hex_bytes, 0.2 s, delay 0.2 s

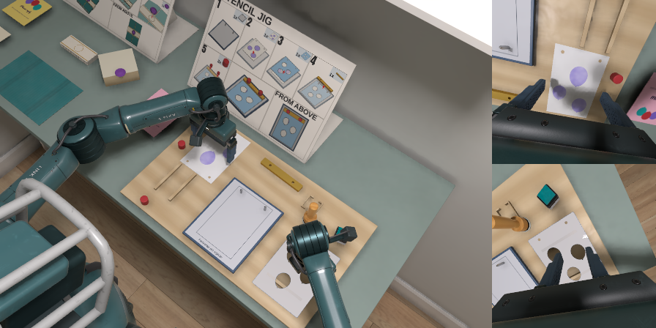R 188 1075 383, 18 98 12, 55 0 -83, 44. L -43 1093 706, -1 100 -1, -78 0 63, 104. Base. Camera 1151, 3 86 51, 100 -4 0

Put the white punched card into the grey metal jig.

8008008008008008009AC7F98168AF8417FC7FF000800800800
